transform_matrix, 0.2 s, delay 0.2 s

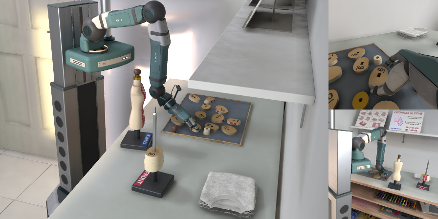R 563 158 21, 29 57 -77, 89 -45 0, 43, tips 15 7 124, 15 88 125, 6 44 68. Base. Camera 1542 -1178 861, -60 68 -42, 74 67 3
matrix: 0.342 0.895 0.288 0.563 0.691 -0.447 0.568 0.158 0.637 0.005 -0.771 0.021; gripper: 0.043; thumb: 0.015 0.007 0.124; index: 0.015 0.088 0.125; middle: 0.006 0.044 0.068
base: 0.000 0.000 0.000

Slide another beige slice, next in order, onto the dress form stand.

matrix: 0.349 0.879 0.327 0.563 0.642 -0.478 0.600 0.158 0.683 0.001 -0.731 0.021; gripper: 0.048; thumb: 0.015 0.003 0.124; index: 0.015 0.091 0.125; middle: 0.006 0.044 0.069
